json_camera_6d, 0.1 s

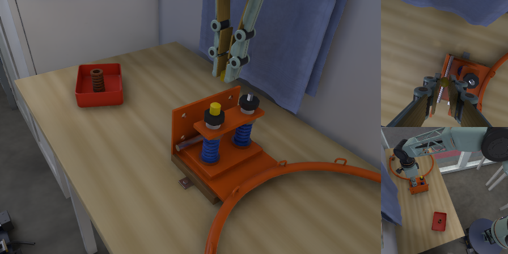R 69 -115 592, -7 78 62, 70 48 -53, 16. Camera 465, 5 -78 -62
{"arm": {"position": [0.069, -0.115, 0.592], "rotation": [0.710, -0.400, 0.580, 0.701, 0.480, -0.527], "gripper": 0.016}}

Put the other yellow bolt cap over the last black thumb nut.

{"arm": {"position": [0.100, -0.103, 0.565], "rotation": [0.710, -0.402, 0.577, 0.701, 0.471, -0.535], "gripper": 0.000}}
